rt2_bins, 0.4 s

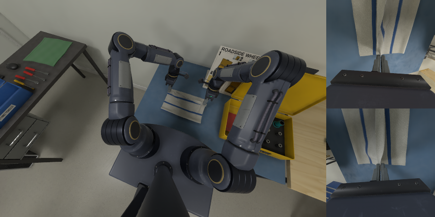R 454 -124 66, -34 2 -94, 94 -4 -34, 3. L 465 136 66, -34 1 -94, -94 4 34, 2. Base. Head 21 67. Camera 28 21 787, 37 14 -92, 35 -94 0

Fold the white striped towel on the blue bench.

0 151 127 97 128 143 128 246 152 127 97 129 144 128 254 128 128 128 128 128
